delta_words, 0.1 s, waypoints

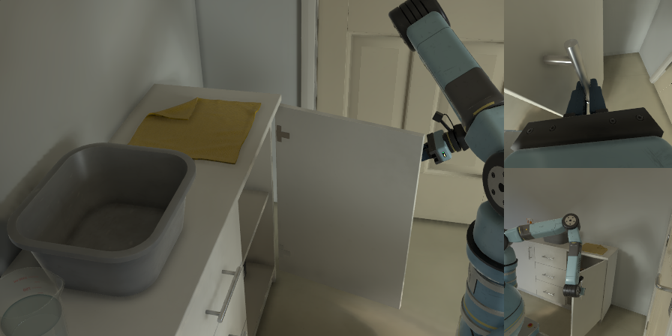R 418 1073 1521, -86 50 12, 14 0 99, 12. Camera 1292, -3 58 81, 100 4 0

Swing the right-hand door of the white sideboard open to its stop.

R left 1 away 5 tipaway 0 close 11
